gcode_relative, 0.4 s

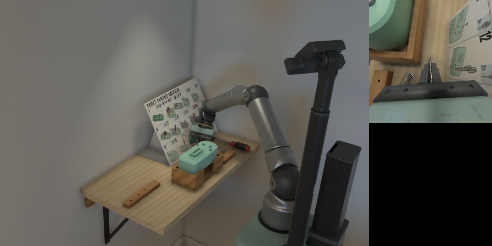R 557 -245 18, -8 56 -83, 99 14 0, 7. Base. Camera -376 1331 1080, 48 -75 -44, -83 -55 4

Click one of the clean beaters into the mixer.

G91 G1 X0.0 Y0.0 Z9.0 A0.0 B0.0 C0.0 S0.1
